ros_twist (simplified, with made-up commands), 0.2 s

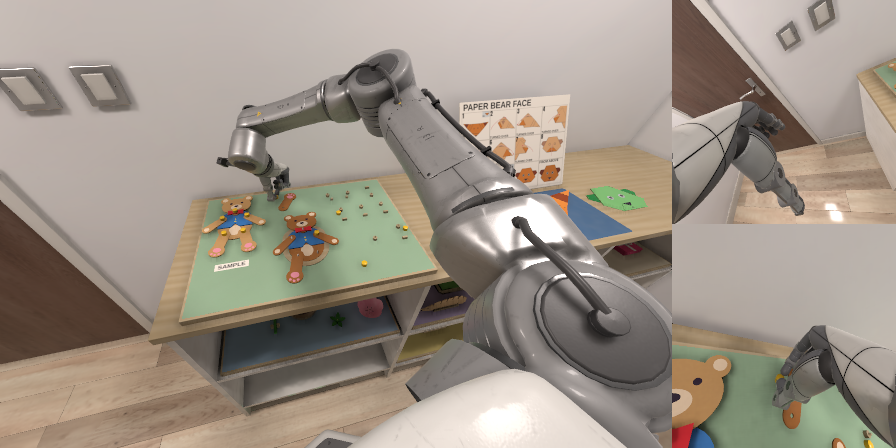R 761 -264 34, 0 0 -100, 62 -79 0, 0, tips 18 39 122, 19 62 123, 7 48 73, -11 45 65. L 565 369 334, 0 0 -100, -100 0 0, 104, tips 9 10 133, 25 -112 135, 6 -113 135, -11 -113 131. Base. Head -35 42. Camera 125 -47 499, 61 -43 -67, -57 -82 0

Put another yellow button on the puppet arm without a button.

right_twist: {linear: {x: -0.021, y: 0.002, z: 0.084}, angular: {x: 0.03, y: -0.02, z: -0.04}}
right_gripper: {position: 0.000}
right_thumb: {thumb_x: 0.000, thumb_y: 0.000, thumb_z: 0.000}
right_index: {index_x: 0.000, index_y: 0.000, index_z: 0.000}
right_middle: {middle_x: 0.000, middle_y: 0.000, middle_z: 0.000}
right_ring: {ring_x: 0.000, ring_y: 0.000, ring_z: 0.000}
left_twist: {linear: {x: 0.000, y: 0.000, z: 0.000}, angular: {x: 0.00, y: 0.00, z: 0.00}}
left_gripper: {position: 0.104}
left_thumb: {thumb_x: 0.000, thumb_y: 0.000, thumb_z: 0.000}
left_index: {index_x: 0.000, index_y: 0.000, index_z: 0.000}
left_middle: {middle_x: 0.000, middle_y: 0.000, middle_z: 0.000}
left_ring: {ring_x: 0.000, ring_y: 0.000, ring_z: 0.000}
cmd_vel: {linear: {x: 0.000, y: 0.000}, angular: {z: 0.00}}
head: {pan: 0.00, tilt: 0.00}
